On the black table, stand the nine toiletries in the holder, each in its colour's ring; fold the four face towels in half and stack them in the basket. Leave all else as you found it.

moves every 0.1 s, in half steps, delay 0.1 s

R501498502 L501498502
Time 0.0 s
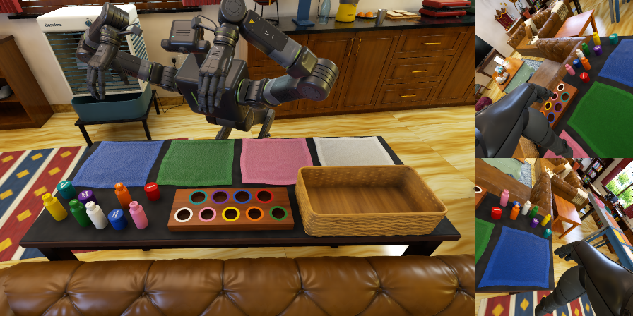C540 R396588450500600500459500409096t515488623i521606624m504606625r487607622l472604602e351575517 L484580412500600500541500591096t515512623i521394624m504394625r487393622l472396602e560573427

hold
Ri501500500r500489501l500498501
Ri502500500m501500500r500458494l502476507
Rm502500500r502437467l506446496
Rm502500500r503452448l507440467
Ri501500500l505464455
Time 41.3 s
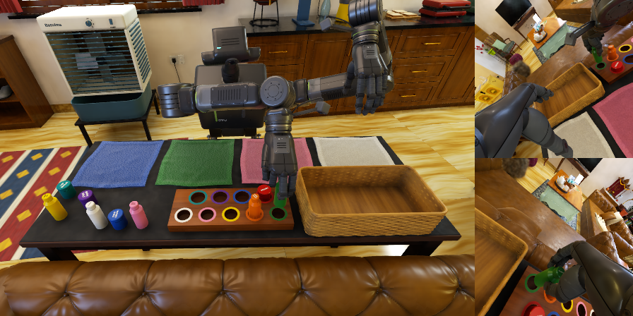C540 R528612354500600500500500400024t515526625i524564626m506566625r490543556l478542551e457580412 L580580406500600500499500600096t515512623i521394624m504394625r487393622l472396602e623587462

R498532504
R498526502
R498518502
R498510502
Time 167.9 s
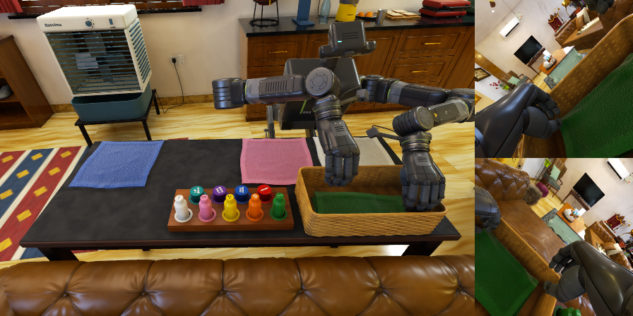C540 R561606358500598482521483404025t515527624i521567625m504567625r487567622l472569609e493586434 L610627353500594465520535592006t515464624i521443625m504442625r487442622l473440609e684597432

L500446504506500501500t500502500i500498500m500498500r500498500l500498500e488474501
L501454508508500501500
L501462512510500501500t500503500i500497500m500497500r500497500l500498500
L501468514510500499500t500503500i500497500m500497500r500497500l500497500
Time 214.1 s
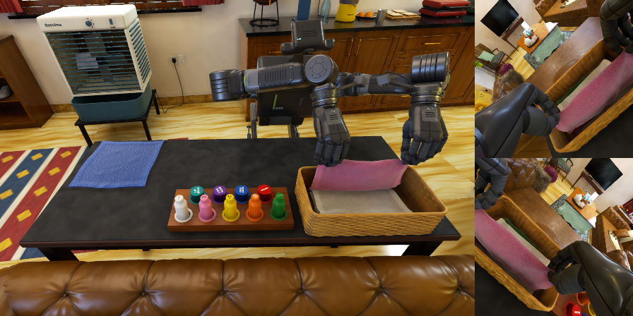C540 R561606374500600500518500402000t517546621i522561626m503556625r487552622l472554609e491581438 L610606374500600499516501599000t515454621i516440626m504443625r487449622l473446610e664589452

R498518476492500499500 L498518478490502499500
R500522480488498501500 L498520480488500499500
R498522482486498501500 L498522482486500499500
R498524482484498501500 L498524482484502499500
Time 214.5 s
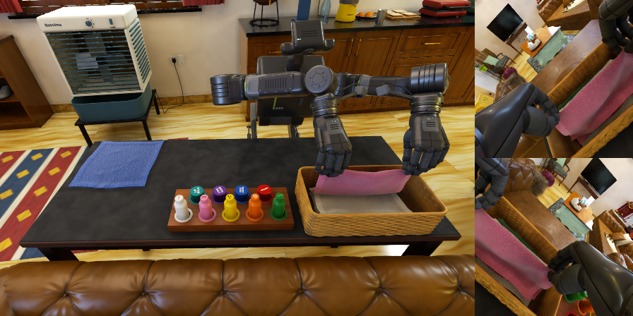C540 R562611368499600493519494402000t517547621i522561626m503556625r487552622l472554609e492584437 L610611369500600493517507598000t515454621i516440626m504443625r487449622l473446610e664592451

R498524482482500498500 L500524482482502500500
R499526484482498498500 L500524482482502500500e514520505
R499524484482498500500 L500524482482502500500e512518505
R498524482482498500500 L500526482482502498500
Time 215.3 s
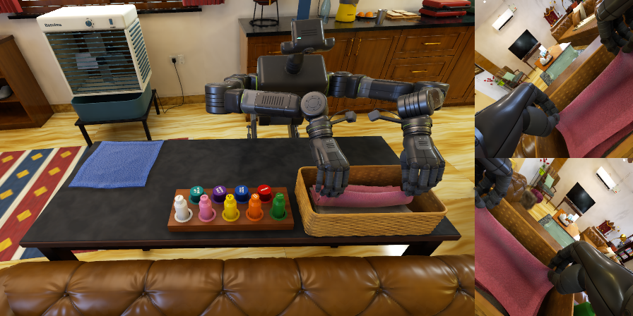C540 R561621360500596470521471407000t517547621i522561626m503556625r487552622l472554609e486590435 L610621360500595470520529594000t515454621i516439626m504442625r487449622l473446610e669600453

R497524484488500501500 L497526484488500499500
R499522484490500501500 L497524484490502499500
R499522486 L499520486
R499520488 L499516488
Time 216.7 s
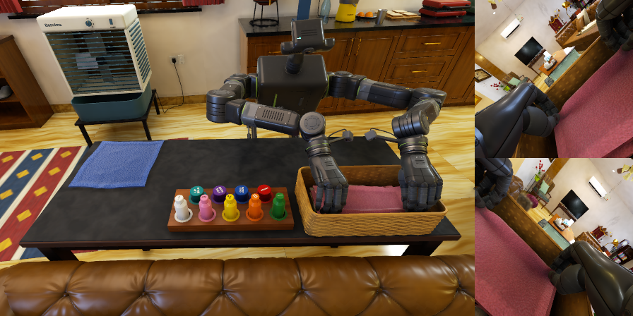C540 R561630353500593463521464409000t515547621i518561626m503556625r487552622l472554609e487596434 L610630353500593463520536591000t515454621i516439626m504442625r487449622l473446610e668606452

Rt500487502i502501498m501507500r500508499l500509500 Lt500512502i504500498m500494499r500489500l498488500
Rt498480503i500505499m501510500r500512500l501512500 Lt499518503i503495499m501491500r500487500l500488500
Rt499479504m501509501r500509500l501507500 Lt498519503i502492501m500491501l500491500
Rt499489502m500504501l500506500 Lt499511502i501494501m500496501
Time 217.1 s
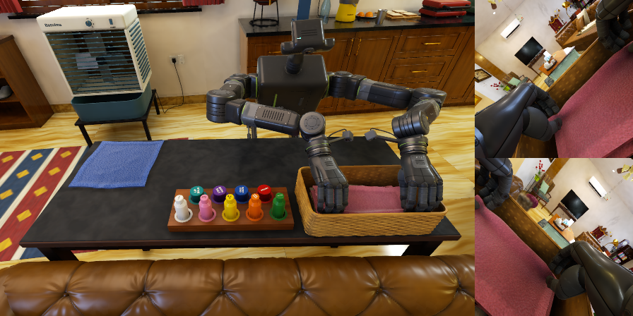C540 R561630353500593463521464409017t515533623i521564625m504564625r487563621l472565609e487596434 L610630353500593463520536591016t515467624i520437625m504435625r487436622l472434610e668606452

Rt500497500 Lt500503500
Rt500501500
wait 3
R498494502 L498492502
R498490502 L498488502
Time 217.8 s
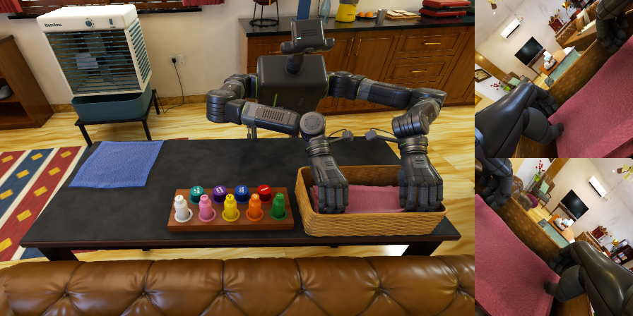C540 R561630353500593463521464409024t515527624i521566625m504567625r487567621l472569609e487596434 L610630353500593463520536591025t515473624i521433625m504433626r487433622l472431610e668606452

R498482502 L498482502
R500478502 L498478502
R500472502 L498472502e494484497
R498468502 L498468502
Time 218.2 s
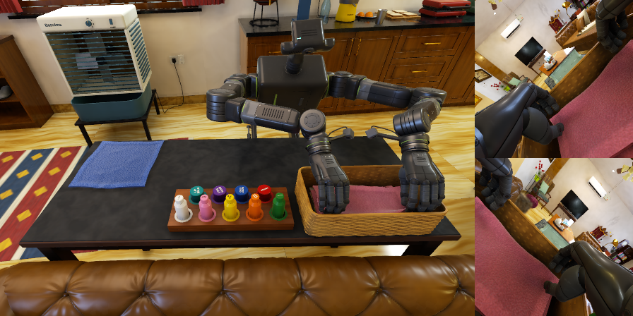C540 R561628353500593463521464409024t515527624i521566625m504567625r487567621l472569609e487595434 L610628353500593463520536591025t515473624i521433625m504433626r487433622l472431610e668605451

R498464502 L498464504
R498462502 L498460504
R500460504 L498458504
R497458506 L497458506
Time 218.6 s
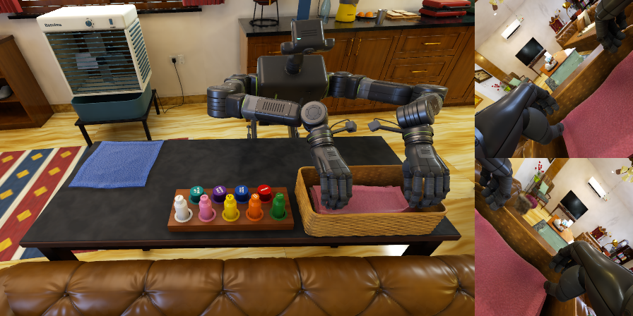C540 R561621353500593463521464409024t515527624i521566625m504567625r487567621l472569609e488592435 L610621353500593463520536591025t515473624i521433625m504433626r487433622l472431610e667602451

R497458508506500499500 L497460508506500501500
R497460508512500499500 L499460508512500499500
R499460508516500499500 L499458508518498500500
R497462508518500500500 L497460508520500500500
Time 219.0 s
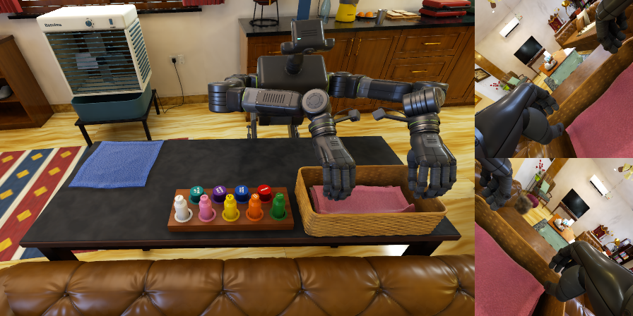C540 R561614354500594467521467408024t515527624i521566625m504567625r487567621l472569609e489588435 L610614354500594466520533592025t515473624i521433625m504433626r487433622l472431610e665598451

R497464508520498500500 L497460508518500500500
R497464508518500500500 L497466508516500499500
R499470508512500501500 L497470508512500499500
R499474508506500501500 L497474508508500501500
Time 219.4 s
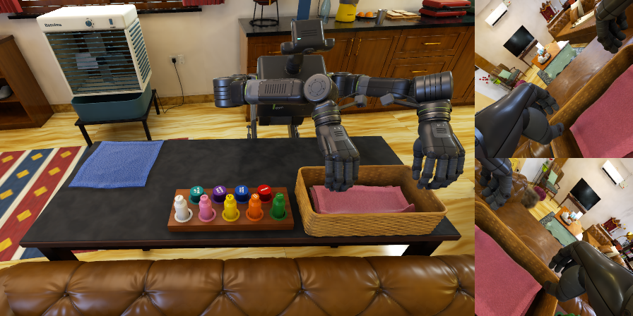C540 R561607355500598479522480405024t515527624i521566625m504567625r487567621l472569609e494585436 L610607356500598479520521596025t515473624i521433625m504433626r487433622l472431610e660593448

R497480506 L499480506e488488495
R498486504502500500500 L500486504e494490499
R498492504
hold
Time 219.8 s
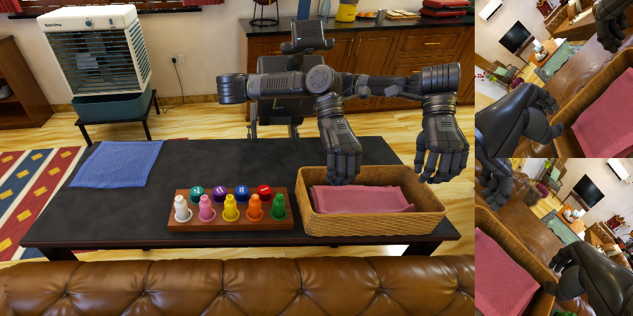C540 R561603356500598482522483404024t515527624i521566625m504567625r487567621l472569609e497583437 L610603357500598482520517596025t515473624i521433625m504433626r487433622l472431610e658590448

hold
hold
L498496504
L497504506t500499500i500501500m500501500r500501500l500501499
L497518512502500498500t501492499i500505499m500503499
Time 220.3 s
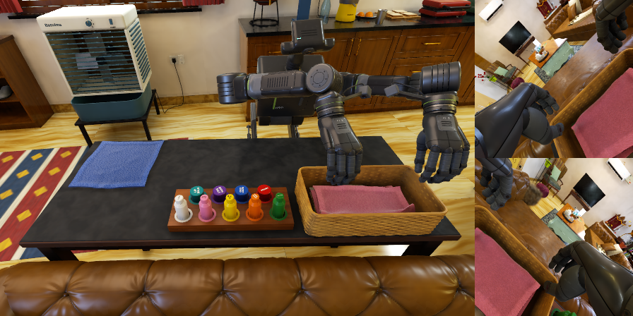C540 R561603356500598483522483404024t515527624i521566625m504567625r487567621l472569609e497583437 L610603357500598482520517596025t515473624i521433625m504433626r487433622l472431610e658589448

L499534514t500499500i500501500m500501500r500503500l500502500
L499538516504500500500t501491498i500505499m500504499r500502500
L499538516t499501501i500501500m500502500r500502500l500502500
L499538514502500500500t500498500i500502500r500502500l500503500
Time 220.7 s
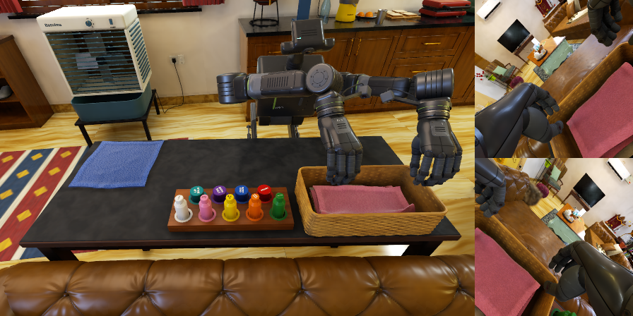C540 R561603356500598483522483404024t515527624i521566625m504567625r487567621l472569609e497583437 L610609359500599484520516597017t516468623i521436625m504436625r487436622l472433609e661592449

L497538512502500498500t501490497i499506499m500503499r500504500l500504500
L499540510504500500500t500498500i500503500m500504500
L497538510504500500500t499500502i500503501m500504501r500504500l501504500
L499538510504500500500m500503501e506514501
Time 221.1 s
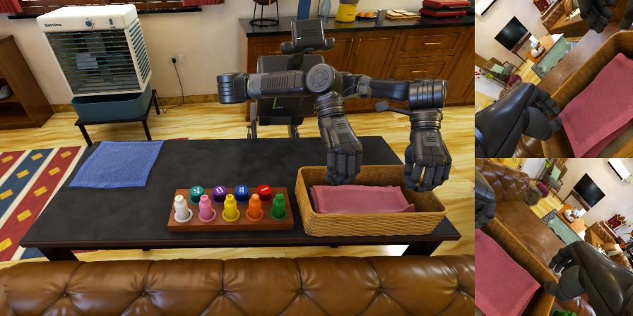C540 R561603356500598483522483404024t515527624i521566625m504567625r487567621l472569609e497583437 L610617361500599486520514597006t516461622i521442624m504440625r487439622l472437609e663596450

L497534508t500494498i500504499m500502499l500502500e504510500
L500526504500500500500t500499500i500501500m500501500
L498522502
R498498502 L498520500498500500500
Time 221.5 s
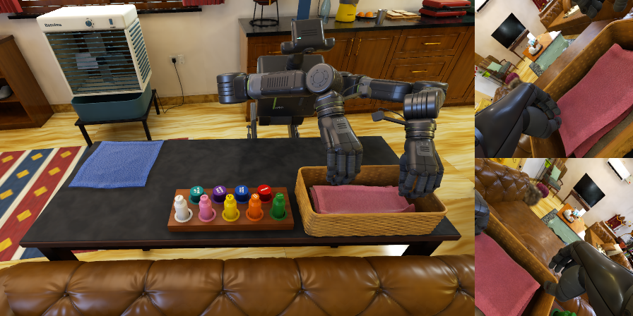C540 R561603356500598483522483404024t515527624i521566625m504567625r487567621l472569609e497583437 L610624362500599487520513597003t515461623i521444625m504443625r487442622l472440609e665598451

L498518498496500500500t500501500
L499510494492500499500
L499506492490500499500
L499506492490500499500
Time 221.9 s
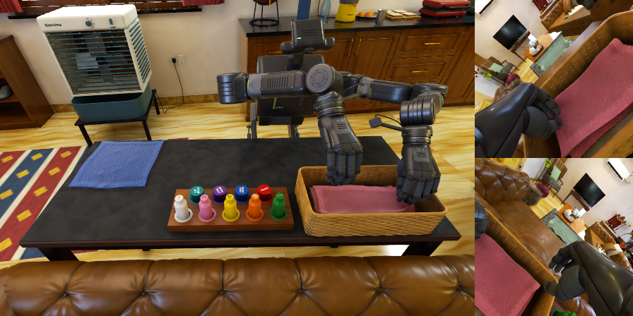C540 R561603356500599483522483404024t515527624i521566625m504567625r487567621l472569609e497583437 L610628361500599485520515597006t515464624i521443626m504442626r487442622l472440609e666601451

L499506492490500501500
L499502490490500501500
L499500490490500499500
L497498492490500499500
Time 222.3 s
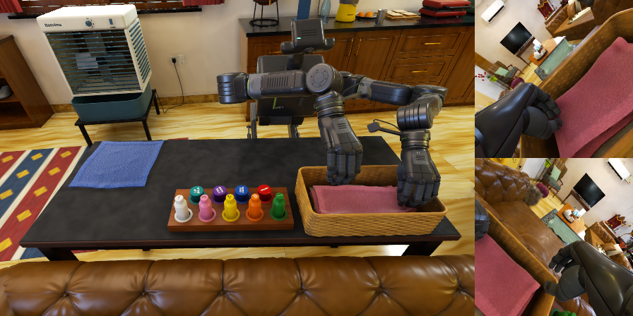C540 R561603356500598483522483404024t515527624i521566625m504567625r487567621l472569609e497583437 L610630359500598478520522596006t515464624i521443626m504442626r487442622l472440609e667603451

L497498492488500499500
L499498490488500499500
L499500490490500499500
L499500492490500501500
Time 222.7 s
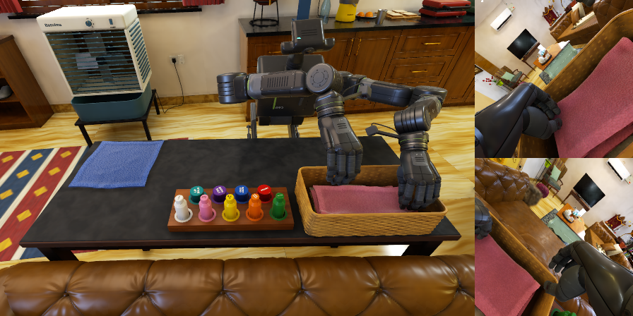C540 R561603356500598483522483404024t515527624i521566625m504567625r487567621l472569609e497583437 L610630356501596471520529594006t515464624i521443626m504442626r487442622l472440609e668604451

L499498492490500501500
L499498492490500499500
L499494492492500499500
L498490496
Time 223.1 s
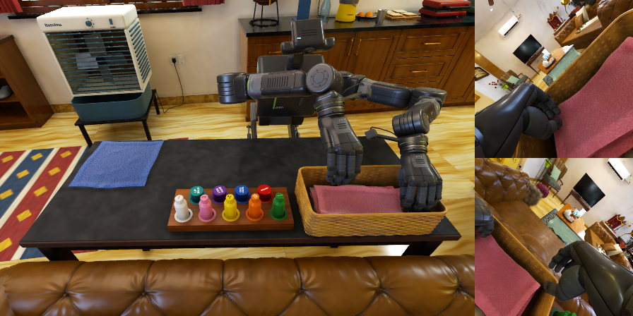C540 R561603356500598483522483404024t515527624i521566625m504567625r487567621l472569609e497583437 L610630354500593464520535592006t515464624i521443626m504443626r487442622l472440609e668605451

L498484498
L498482500
L498476502t500501500i500499500m500499500r500499500l500499500
L498466504502500500500e490478495
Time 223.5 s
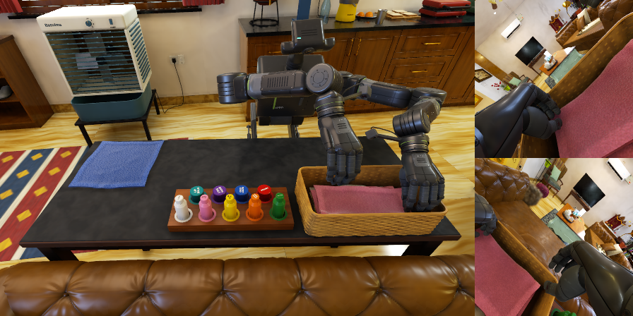C540 R561603356500598483522483404024t515527624i521566625m504567625r487567621l472569609e497583437 L610628353501593463520536591006t515464624i521443626m504443626r487442622l472440609e668605451

L498456504504500500500t500502500i500498500m500498500r500498500l500498500
L498452504504500500500
L498454504506500501500t500502500i500498500m500498500r500498500l500498500
L498454504506500499500
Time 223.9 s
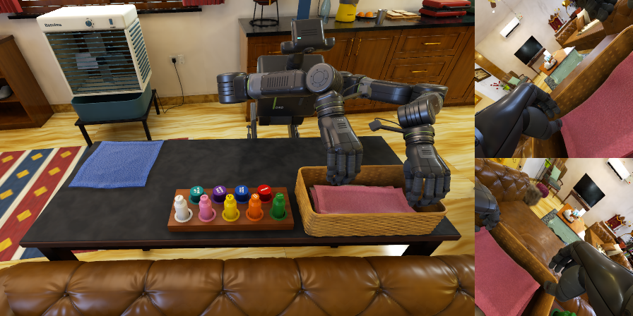C540 R561603356500598483522483404024t515527624i521566625m504567625r487567621l472569609e497582437 L610621353500594465520535592010t515465624i521441626m504441626r487440622l472438609e666601451

L497456506506500499500t500502500i500498500m500498500r500498500l500498500
L497462508508500499500i500498500
L499466508510500501500t500503500i500497500m500497500r500497500l500497500
L499466508510500501500r500498500
